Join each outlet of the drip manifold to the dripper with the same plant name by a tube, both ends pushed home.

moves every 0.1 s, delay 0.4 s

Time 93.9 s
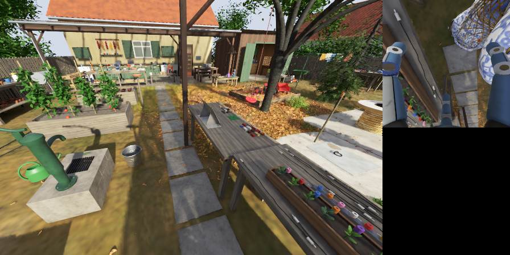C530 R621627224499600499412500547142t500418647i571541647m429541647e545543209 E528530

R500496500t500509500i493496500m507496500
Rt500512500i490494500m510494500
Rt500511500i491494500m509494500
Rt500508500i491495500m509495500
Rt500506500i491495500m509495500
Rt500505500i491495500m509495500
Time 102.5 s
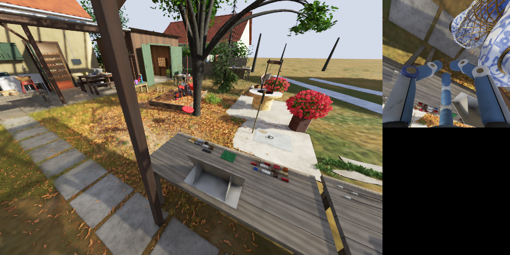C530 R621626224499600499412500547017t500483647i514508646m486508646e546543207 E528530

B505513495
B503510496
B502506498
hold
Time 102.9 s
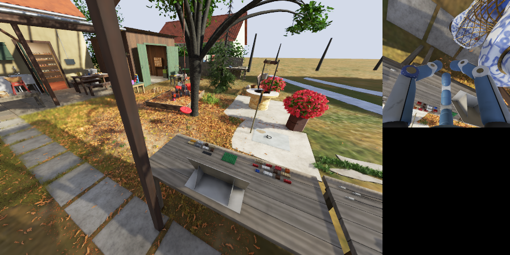C530 R621626224499600499412500547017t500483647i514508646m486508646e546543208 E528530

hold
hold
hold
hold
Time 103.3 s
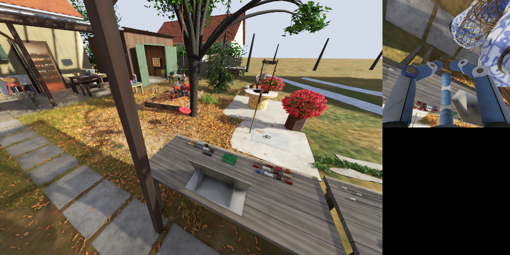C530 R621626224499600499412500547017t500483647i514508646m486508646e545543209 E528530

hold
hold
B500502500
B500505500
